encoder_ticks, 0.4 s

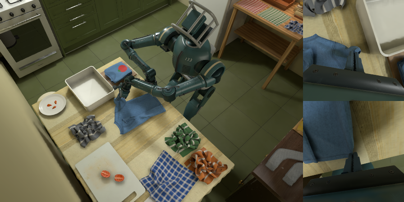R joints 72 40 -98 130 66 -81 96, 293 -104 794, 0 5 -100, -6 -100 -5, 3. L joints 79 -13 -96 57 60 -62 52, 547 -182 837, 44 -22 -87, -45 -89 0, 3. Torso joints 348. Base. Camera 952 732 2180, -36 -45 -82, -79 61 1
2863,2501,930,3527,2799,1124,3142,3,2951,1895,954,2693,2732,1346,2643,3,348,0,0,2048

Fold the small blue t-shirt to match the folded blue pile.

2873,2481,934,3521,2815,1101,3152,4,2966,1921,965,2734,2730,1321,2674,4,348,0,0,2048
